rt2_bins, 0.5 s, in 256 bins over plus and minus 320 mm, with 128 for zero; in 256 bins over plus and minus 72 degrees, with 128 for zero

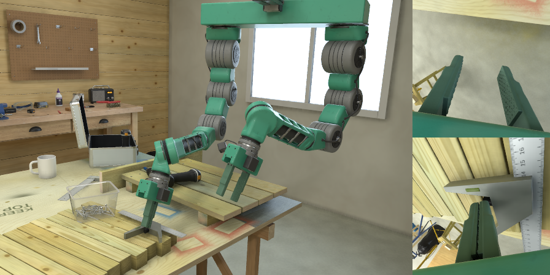R 584 -194 64, 48 0 -88, -87 18 -47, 0. L 522 41 194, 43 -19 -88, -80 36 -47, 50. Base. Camera 1405 429 571, -87 -45 -21, -47 88 3

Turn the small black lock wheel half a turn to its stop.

0 128 130 124 128 128 128 255 128 128 128 128 128 128 133 128 128 128
